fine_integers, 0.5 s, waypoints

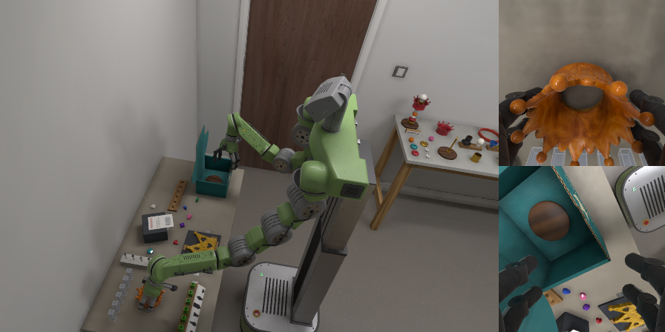R 444 -280 1019, 11 20 -97, -87 50 0, 89, tips 18 -53 147, 18 52 147, -18 52 147, -18 -52 147. L 624 402 856, 26 0 -97, 1 100 0, 86, tips 19 56 147, 18 -46 147, -18 -60 147, -18 58 147. Base. Camera 253 1041 2294, 4 -72 -69, -99 -14 9
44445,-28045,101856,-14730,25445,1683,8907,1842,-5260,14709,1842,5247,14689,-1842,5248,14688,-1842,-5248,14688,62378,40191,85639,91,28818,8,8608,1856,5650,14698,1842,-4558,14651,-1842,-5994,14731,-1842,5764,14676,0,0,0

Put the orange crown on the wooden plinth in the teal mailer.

44439,-28041,101867,-14729,25442,1691,8928,1842,-5269,14709,1842,5232,14675,-1842,5232,14675,-1842,-5234,14674,62096,39151,93101,107,28800,54,7175,1856,4972,14784,1842,-3158,14551,-1842,-4876,14956,-1842,4691,14848,1,7,2
